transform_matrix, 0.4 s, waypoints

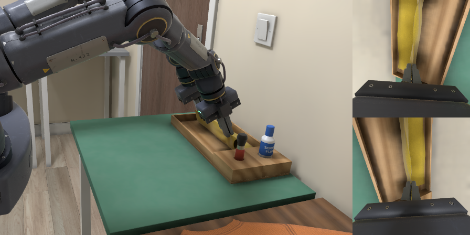R 705 -46 62, 47 0 -88, 88 0 47, 2. L 706 110 62, 46 -1 -89, -89 0 -46, 2. Base. Camera 174 -848 455, 39 85 -36, 92 -38 8
right matrix: -0.003 0.884 0.467 0.705 1.000 0.003 0.000 -0.046 -0.001 0.467 -0.884 0.062; gripper: 0.002
left matrix: 0.000 -0.886 0.463 0.706 -1.000 -0.004 -0.006 0.110 0.007 -0.463 -0.886 0.062; gripper: 0.002
base: 0.000 0.000 0.000

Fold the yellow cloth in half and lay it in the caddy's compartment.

right matrix: -0.002 0.899 0.437 0.669 1.000 0.002 0.000 -0.045 -0.001 0.437 -0.899 0.030; gripper: 0.005
left matrix: 0.000 -0.901 0.433 0.667 -1.000 -0.003 -0.008 0.111 0.008 -0.433 -0.901 0.030; gripper: 0.000
